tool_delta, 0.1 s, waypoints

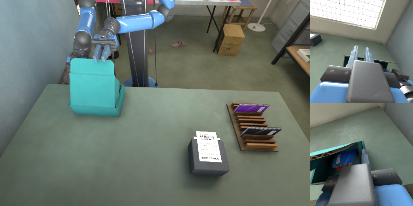R -355 504 489, -7 46 -88, -99 4 10, 7. L -218 384 521, -6 8 -99, -100 0 6, 22. Base. Camera 1455, 1 80 60, 100 -1 0

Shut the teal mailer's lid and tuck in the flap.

R500501501500499500517 L499500500500500500500 B500499500
